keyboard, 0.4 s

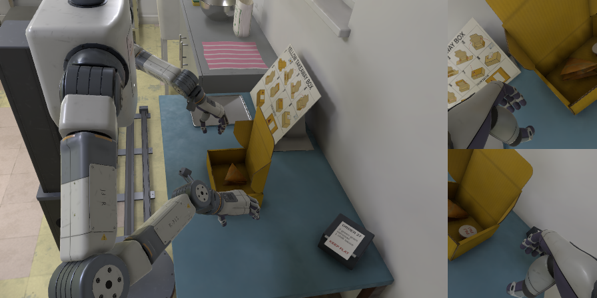R 102 822 637, 22 97 11, 87 -25 43, 69, tips 15 5 125, 21 90 127, 4 87 126, -13 88 122, -28 90 109. L 26 858 1058, 0 100 0, -100 0 -9, 41, tips 15 -19 124, 21 -74 125, 4 -75 125, -12 -75 122, -28 -77 109. Base. Camera 1761, 5 67 74, 100 -8 0

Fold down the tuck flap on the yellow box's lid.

R> a28 r14 w47 i6 e4 l13 z27 thumb 0 -3 -2 index 0 3 -2 middle 0 7 -1 ring 0 10 -2 little 0 5 -3 L> d12 r25 w14 e10 x9 thumb 0 -13 -1 index 0 8 -1 middle 0 6 -1 ring 0 5 0 little 0 5 0
